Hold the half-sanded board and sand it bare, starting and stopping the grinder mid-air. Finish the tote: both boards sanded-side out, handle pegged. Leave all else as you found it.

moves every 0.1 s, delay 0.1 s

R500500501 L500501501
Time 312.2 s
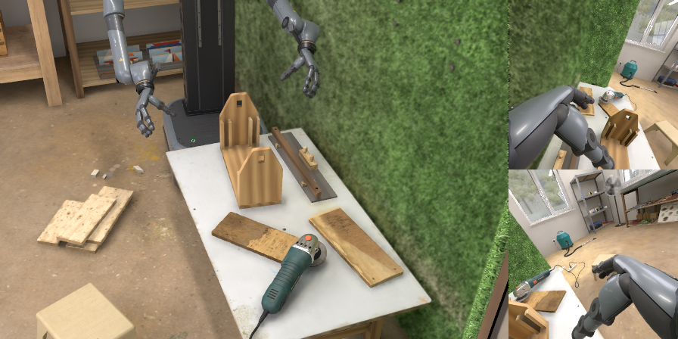C536 R430796720569556454443502418096t517487622i529606624m506607625r482607621e379715824 L544768739442564450434499575096t517513622i529394624m506393625r482393621e524722866

L500502501
Re501504499 L500504501e501506494
Re501508501 L500507501e501510494
R500500501e501510504 L500510501e501513494
Re501512506 L500513501e501515494
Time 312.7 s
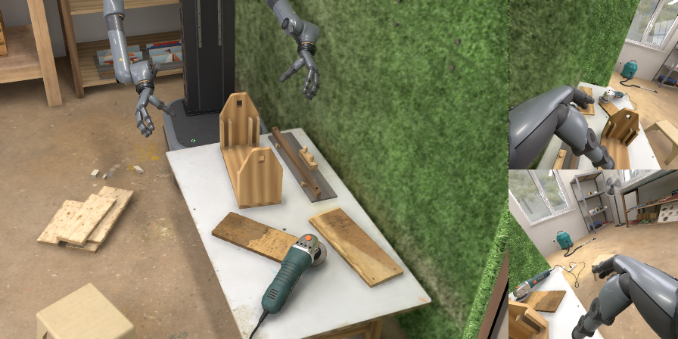C536 R430796720569556454443502418096t517487622i529606624m506607625r482607621e379716825 L544770739442565450434499575096t517513622i529394624m506393625r482393621e524724866

R501499500e501515507 L500516501e501518494
Re502517508 L500518501e501521494
Re503519509 L501520501e501522494
Re504520510 L501520501e501523494
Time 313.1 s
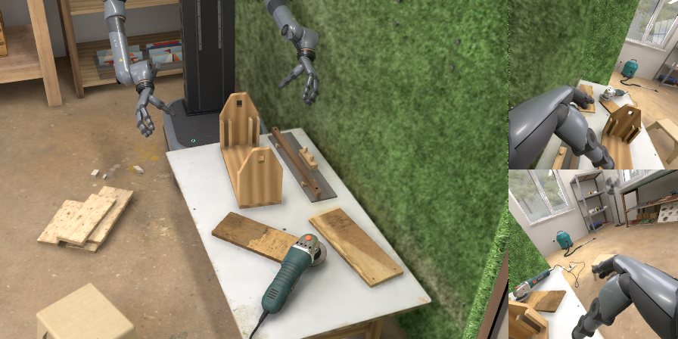C536 R430796720569556454443503418096t517487622i529606624m506607625r482607621e379722829 L544776739442564450434499575096t517513622i529394624m506393625r482393621e524730866

R500500501e505521510 L500521501e501523494
Re506521510 L500522501e501523494
Re506521509 L500521501e501523494
Re507521508 L500520501e501522495
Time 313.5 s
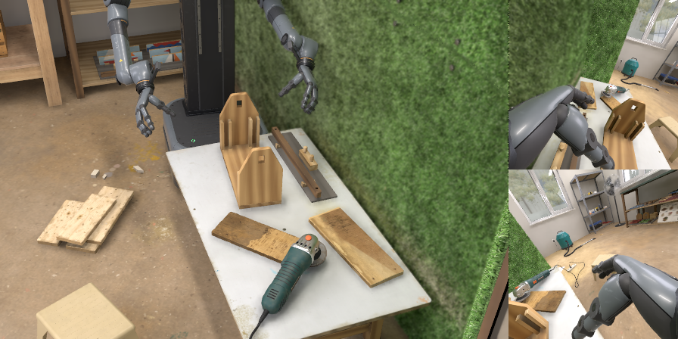C536 R430796720569556454443503418096t517487622i529606623m506607625r482607621e380729835 L544785739442564450434499575096t517513622i529394624m506393625r482393621e524739866

Re507520507 L500518501e501521495
Re507518505 L500516501e501518495
R500501501e507516504 L500514501e501515494
Re506513502 L500511501e501512494
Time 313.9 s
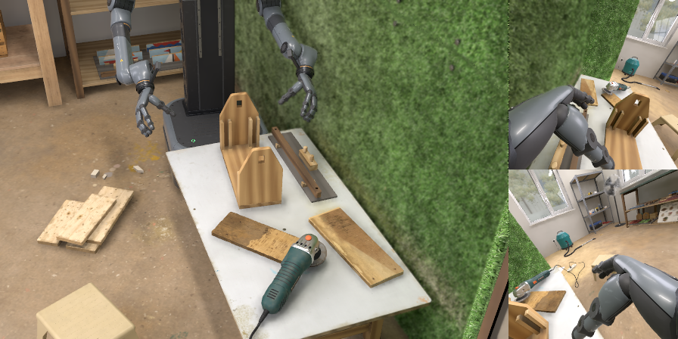C536 R430795720569556454443503418096t517487622i529606623m506607625r482607621e382736840 L544793739442564450434499575096t517513622i529394624m506393625r482393621e524747866

R500501501 L501508501e501509494
Le501506494
L500502501
hold
